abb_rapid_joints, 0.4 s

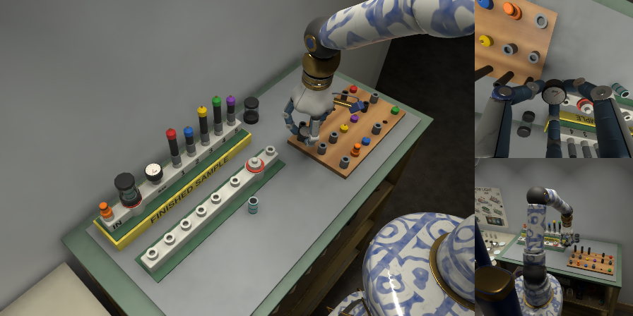R joints -17 21 -20 111 9 50 -91, 480 1 117, 1 0 -100, 12 99 0, 30, tips 0 -23 146, 20 12 146, -20 12 146. Torso joints 526. Base. Camera 123 524 770, 48 -42 -77, -66 -75 -1
MoveAbsJ [-16.9,20.8,-19.9,110.7,9.0,49.6,-91.0], vmax, fine, tool0;
g_MoveTo 30.4;
Set_thumb [0.0,-22.8,145.8];
Set_index [20.3,11.7,145.6];
Set_middle [-20.0,12.1,145.8];
Set_torso [525.7];
Set_base [0.0,0.0,0.0];

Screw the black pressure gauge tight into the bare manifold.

MoveAbsJ [-27.0,25.7,-17.9,102.2,9.6,53.2,-81.4], vmax, fine, tool0;
g_MoveTo 15.5;
Set_thumb [0.0,-0.7,134.3];
Set_index [-5.9,-4.0,129.0];
Set_middle [6.0,-4.9,128.8];
